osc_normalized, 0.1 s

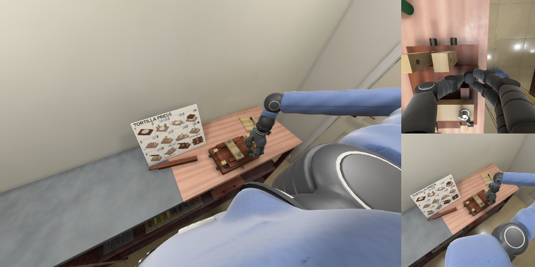R 376 -569 979, -1 0 -100, -99 16 1, 18, tips 0 -21 177, 15 20 178, -15 20 178. Base. Head -30 49. Camera 120 -50 1702, 57 -32 -75, -50 -87 0

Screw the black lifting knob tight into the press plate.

[-0.001, 0.004, 0.002, 0.002, 0.001, 0.275, 0.68, 0.000, -0.007, 0.000, 0.000, 0.008, 0.000, 0.000, 0.010, -0.001, 0.000, 0.000, 0.000, 0.000, 0.000]
